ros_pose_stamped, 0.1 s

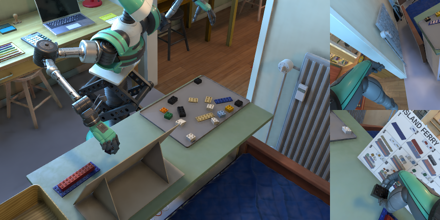R 298 -616 87, 0 1 -100, 98 -18 0, 25, tips 14 25 124, 25 65 126, 6 66 125, -10 43 56, -22 42 51. L 362 436 212, 0 0 -100, -100 0 0, 96, tips 15 12 123, 21 -106 124, 4 -106 125, -13 -107 122, -28 -104 102. Base. Camera 876 -1442 1115, -29 71 -64, 92 38 1
right_pose: {position: {x: 0.2979, y: -0.6161, z: 0.0872}, orientation: {x: -0.767, y: -0.642, z: -0.001, w: 0.004}}
right_gripper: {position: 0.0255}
right_thumb: {thumb_x: 0.0144, thumb_y: 0.0251, thumb_z: 0.1242}
right_index: {index_x: 0.0247, index_y: 0.0647, index_z: 0.1256}
right_middle: {middle_x: 0.0058, middle_y: 0.0665, middle_z: 0.1248}
right_ring: {ring_x: -0.0099, ring_y: 0.0431, ring_z: 0.0556}
right_little: {little_x: -0.0217, little_y: 0.0417, little_z: 0.0507}
left_pose: {position: {x: 0.3618, y: 0.4362, z: 0.2123}, orientation: {x: 0.707, y: -0.707, z: 0.000, w: 0.000}}
left_gripper: {position: 0.0960}
left_thumb: {thumb_x: 0.0150, thumb_y: 0.0120, thumb_z: 0.1231}
left_index: {index_x: 0.0211, index_y: -0.1057, index_z: 0.1242}
left_middle: {middle_x: 0.0040, middle_y: -0.1062, middle_z: 0.1253}
left_ring: {ring_x: -0.0125, ring_y: -0.1069, ring_z: 0.1215}
left_little: {little_x: -0.0281, little_y: -0.1044, little_z: 0.1022}
base: {forward: 0.0000, left: 0.0000, turn_left: 0.000}

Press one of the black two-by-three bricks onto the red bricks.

right_pose: {position: {x: 0.2767, y: -0.6462, z: 0.0869}, orientation: {x: -0.818, y: -0.576, z: -0.001, w: 0.004}}
right_gripper: {position: 0.0106}
right_thumb: {thumb_x: 0.0188, thumb_y: 0.0586, thumb_z: 0.1112}
right_index: {index_x: 0.0213, index_y: 0.0451, index_z: 0.1186}
right_middle: {middle_x: 0.0055, middle_y: 0.0516, middle_z: 0.1181}
right_ring: {ring_x: -0.0100, ring_y: 0.0434, ring_z: 0.0554}
right_little: {little_x: -0.0213, little_y: 0.0417, little_z: 0.0506}
left_pose: {position: {x: 0.3617, y: 0.4363, z: 0.2122}, orientation: {x: 0.707, y: -0.707, z: 0.000, w: 0.000}}
base: {forward: -0.0001, left: 0.0002, turn_left: 0.000}
